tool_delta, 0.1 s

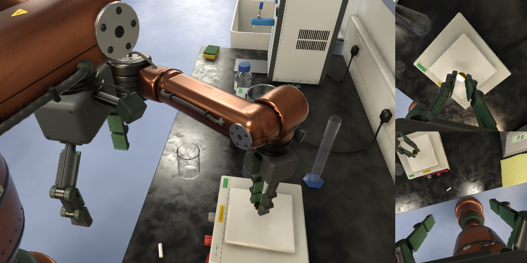R -150 367 308, 0 100 0, -17 0 -99, 138. L 138 590 429, -1 100 0, 36 1 -93, 24. Camera 745, -1 65 76, 100 1 0

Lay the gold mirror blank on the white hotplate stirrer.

R500499500 L502506532499501500494
